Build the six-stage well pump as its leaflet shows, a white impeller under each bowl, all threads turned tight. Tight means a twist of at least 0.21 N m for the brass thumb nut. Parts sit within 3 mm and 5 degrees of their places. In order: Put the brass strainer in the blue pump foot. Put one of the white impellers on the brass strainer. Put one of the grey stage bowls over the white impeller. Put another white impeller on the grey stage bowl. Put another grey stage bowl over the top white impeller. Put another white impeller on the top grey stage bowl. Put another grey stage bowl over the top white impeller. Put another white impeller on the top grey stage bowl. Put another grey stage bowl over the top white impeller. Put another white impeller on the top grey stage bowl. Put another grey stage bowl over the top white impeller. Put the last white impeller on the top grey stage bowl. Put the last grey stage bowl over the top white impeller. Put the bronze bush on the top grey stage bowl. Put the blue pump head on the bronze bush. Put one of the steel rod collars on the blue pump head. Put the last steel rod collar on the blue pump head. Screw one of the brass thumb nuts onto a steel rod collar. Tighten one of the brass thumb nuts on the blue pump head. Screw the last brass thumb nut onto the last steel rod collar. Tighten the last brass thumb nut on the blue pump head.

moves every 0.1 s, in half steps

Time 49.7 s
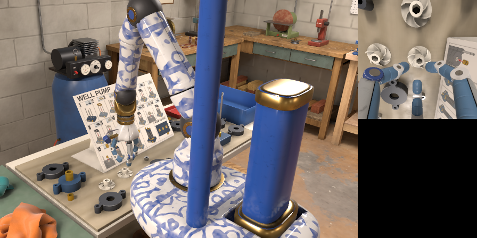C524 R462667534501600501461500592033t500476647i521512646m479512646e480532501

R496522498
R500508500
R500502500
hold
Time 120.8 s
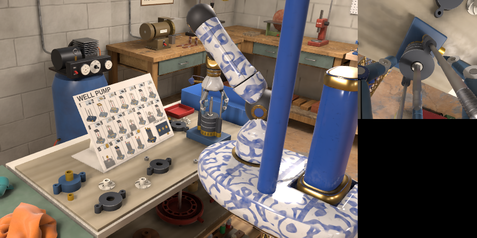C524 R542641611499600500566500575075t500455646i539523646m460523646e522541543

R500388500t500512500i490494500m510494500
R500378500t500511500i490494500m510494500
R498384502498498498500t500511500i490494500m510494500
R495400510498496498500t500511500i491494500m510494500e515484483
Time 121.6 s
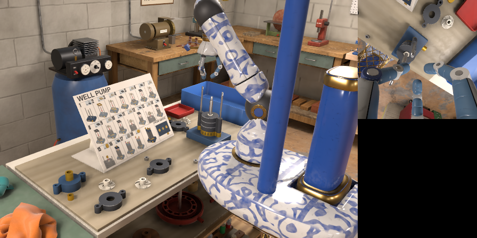C524 R535610624501600500554500584029t500477645i519511644m481511645e528536542

R450544600500464500500t500514495i484491493m516491492
R454574589500462502500t500499501i501501501m499501501e489574585
R464598571502464502500t500506499i493496498m507496498e488574569
R469612558502468502500t500491504i511506506m489506506e491572557
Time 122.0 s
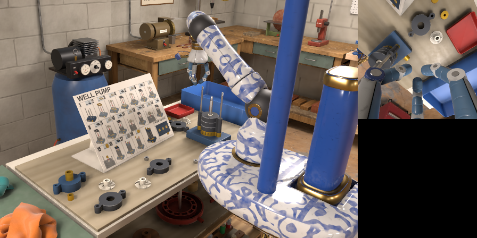C524 R526626641501600499531501595017t500482644i513508643m487507643e525551560

R474618552502470502500e496572554
R476618550502470502500e498576552
R474620552502470502500
R474618550504470502500i501501500
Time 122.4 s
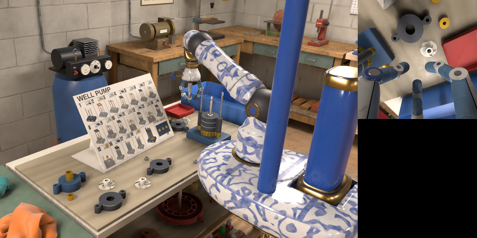C524 R521650652501600499510501600032t500476646i521512647m479512647e525568572

R478612544504472502500
R483596537502478502500
R488574523502486502500
R495552510
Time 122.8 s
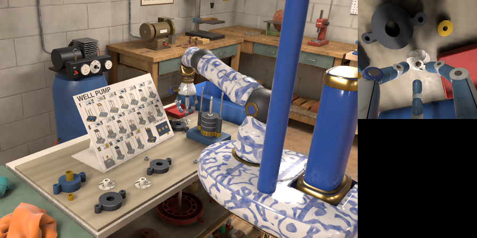C524 R518667658501600499497501600033t500475646i521512647m479512647e529584580

R498526502
R500510500
hold
hold
hold
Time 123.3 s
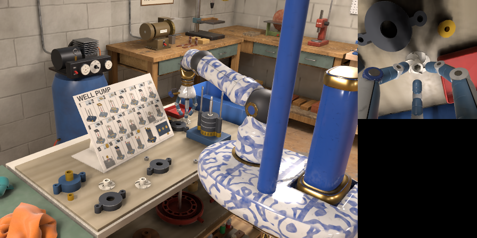C524 R518670658500600500496500600033t500475646i521512647m479512647e529586580

R498510500
R498520500
R498522500
R500516500t500503500i498499500m503499500
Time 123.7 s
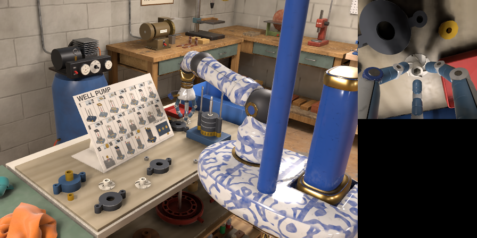C524 R517673658500600500496500600033t500475646i521512647m479512647e529588581

R500512500t500505500i496497500m505498500
R500510500
Rt500505500i496497500m505497500
Rt500503500i498499500m502499500
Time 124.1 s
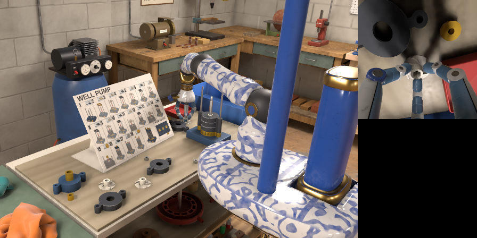C524 R517675658500600500496500600024t500480646i518510647m483510647e529589581

Rt500503499i495498498m505497498
Ri496498498
R500496500t500504498i495497498m505496497
R500482500i496498499
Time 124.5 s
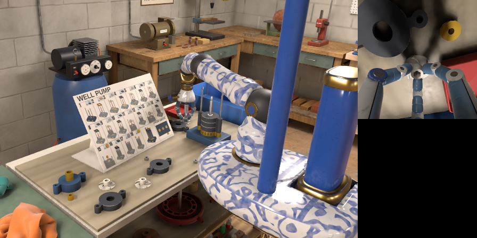C524 R517675658500600500496500600021t500481646i516509646m485509647e529589581

R502464498
R512440495500504500500m504497498
R527420488500510500500e492440481
R552416476500522500500e488426471
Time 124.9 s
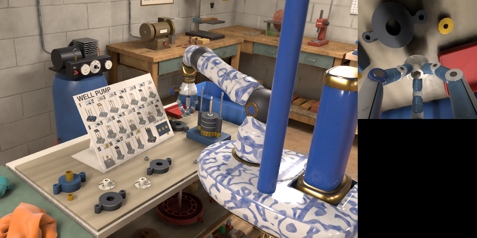C524 R520664657500600500500500600020t500482646i516509647m485509646e528580578

R575420466500532500500
R586422457498538500500
R586422453498538498500
R577418444498538498500
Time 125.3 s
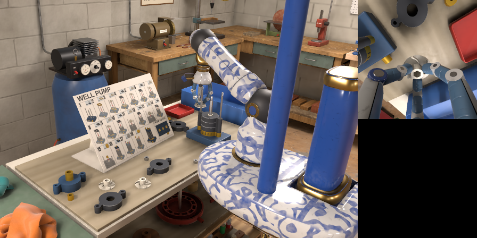C524 R536648649499600501524499597020t500482646i515509647m485509646e528563571

R566416433498538498500
R547414422498536498500
R529416414498534500500e492428423
R512418407498530500500
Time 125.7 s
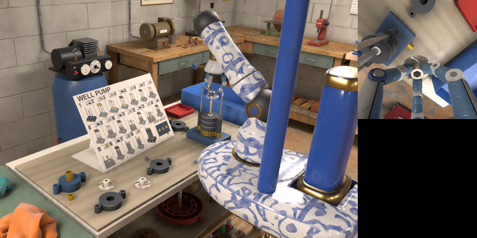C524 R546630634499600501548499588020t500482646i515509647m485509646e528546557

R500422404498528498500
R496430409496524498500
R495440421496520498500
R495456441496514498500
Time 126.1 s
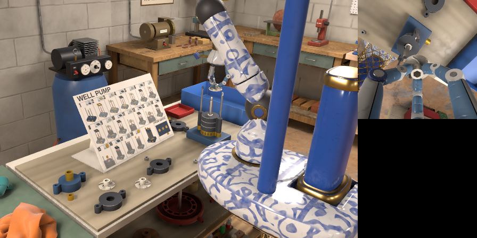C524 R546616615500600501562499578020t500482646i515509647m485509646e529533538

R495470461498510500500
R498484482498506500500
hold
hold
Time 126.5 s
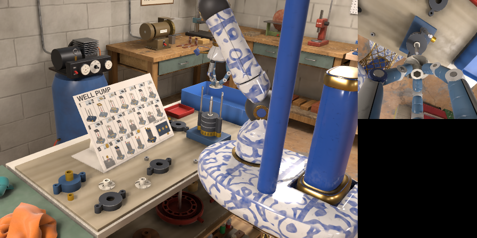C524 R546612610500600501566500575020t500482646i515509647m485509646e530530532

hold
hold
R494516500
R486536503500498500500i497497498e481516508
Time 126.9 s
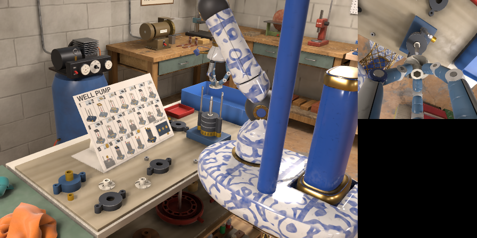C524 R545613610500600500566500575020t500482646i515509647m485509646e530530533

R484552505
R486554503500498500500
R492548501
R496538500
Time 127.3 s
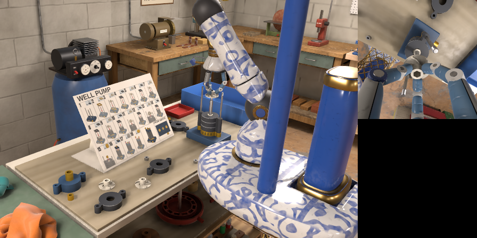C524 R542624611500600500565500576020t500482646i516508646m485509646e526534536

R500522500
R500508500500500500500
hold
hold
hold
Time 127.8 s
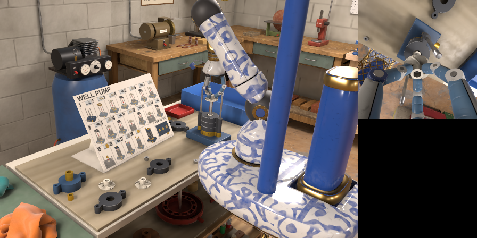C524 R542627611500600500565500576020t500482646i516508646m485509646e525535537

R500504500
R500508500
R500510500
R500510500
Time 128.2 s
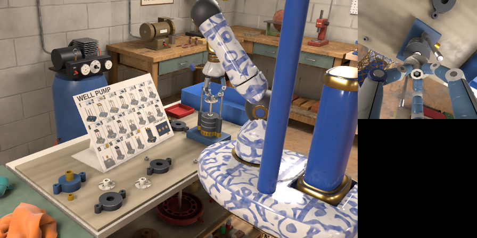C524 R542628611500600500565500576020t500482646i516508646m485509646e525536537

R500510500
R500510500
hold
hold
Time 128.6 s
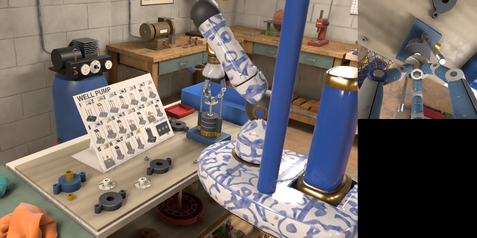C524 R542630611500600500565500576020t500482646i516508646m485509646e525536538

R500500500
hold
R500504500i497499499m503496499
R500518500
R500534500
